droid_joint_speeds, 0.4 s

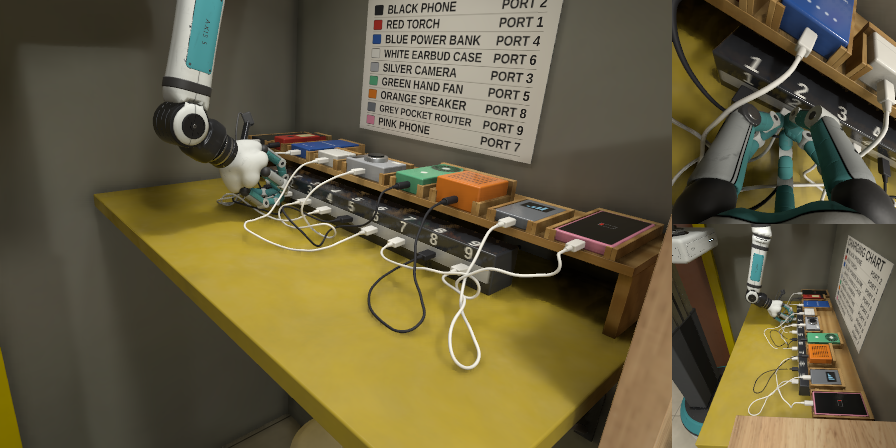R joints -14 81 113 7 -70 121, 546 92 39, 81 8 -57, -19 -90 -40, 7, tips 0 -11 143, 8 -3 142, 4 8 142, -7 13 144, -14 -8 144. Torso joints 964. Base. Camera 38 -675 300, 62 71 -34, 77 -64 5

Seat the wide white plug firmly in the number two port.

[0.00, 0.00, 0.00, 0.00, 0.00, 0.00, 1.00, 0.000, -0.013, 0.007, 0.021, -0.005, 0.013, 0.011, 0.017, 0.013, -0.011, 0.016, 0.011, -0.022, -0.007, 0.013, 0.000, 0.000, 0.000, 0.000]
